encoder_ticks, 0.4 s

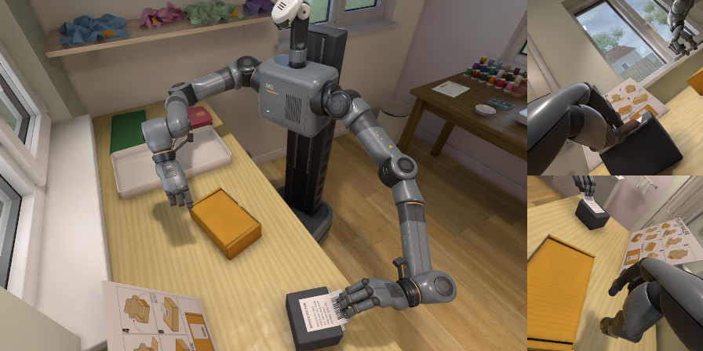R joints 73 39 -54 86 85 -66 -6, 650 12 160, 0 0 -100, 45 89 0, 21, tips 17 20 123, 26 72 125, 6 44 75, -13 40 66. L joints 18 66 -26 42 -3 73 68, 587 533 92, 61 -51 -60, -46 39 -80, 0, tips 17 -39 124, 24 -54 125, 6 -55 125, -13 -53 121. Torso joints 565. Base. Camera 914 560 783, -55 -47 -69, -64 77 -2
2882,2497,1433,3022,3011,1297,1974,21,17,20,123,26,72,125,6,44,75,-13,40,66,2252,2800,1748,2531,2016,2878,2816,0,17,-39,124,24,-54,125,6,-55,125,-13,-53,121,565,0,0,2048

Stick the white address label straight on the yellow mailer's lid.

2883,2496,1433,3020,3011,1297,1974,21,17,20,123,26,72,125,6,44,75,-13,40,67,2258,2801,1744,2527,2013,2877,2820,0,19,-55,117,24,-48,122,6,-48,123,-13,-50,120,565,0,0,2048
